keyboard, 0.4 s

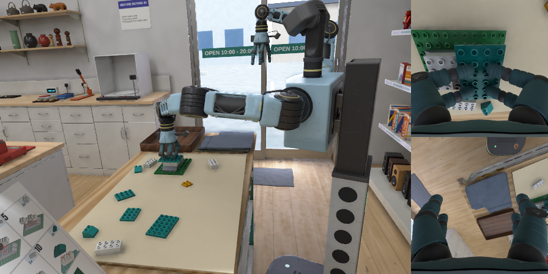R 270 92 1425, 0 100 0, -53 0 -85, 112, tips 19 -66 131, 19 66 131, -19 66 131, -19 -66 131. L -174 460 1111, 3 100 -7, -20 -7 -98, 14, tips 19 16 108, 19 -14 106, -19 -14 105, -19 17 107. Base. Camera 518, -2 31 95, 100 6 0

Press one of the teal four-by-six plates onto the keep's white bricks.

R> a3 f1 w1 L> a2 r20 w2 i5 j2 x14
